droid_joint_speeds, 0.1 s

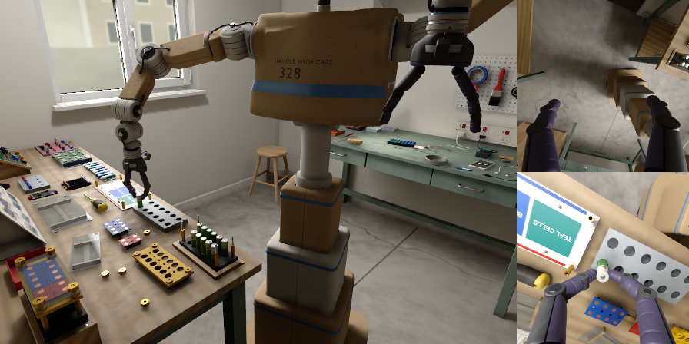R joints 64 72 -113 77 -42 1 3, 256 -571 868, 0 -1 -100, -9 100 -1, 15, tips 0 -16 146, 0 15 147. L joints 134 39 -116 108 -84 33 -117, 362 303 1242, 0 0 -100, 0 -100 0, 126, tips 0 75 146, 0 -74 147. Torso joints 668. Base. Camera 1022 276 1371, -84 -40 -36, -43 90 0

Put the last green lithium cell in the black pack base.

[0.34, 0.33, 0.13, 0.39, -0.45, -0.10, -0.06, 1.00, 0.000, 0.036, -0.021, 0.000, -0.046, -0.032, 0.00, 0.01, 0.00, 0.01, 0.00, 0.00, 0.00, 0.00, 0.000, 0.000, 0.000, 0.000, 0.000, 0.000, 0.000, 0.000, 0.000, 0.00]
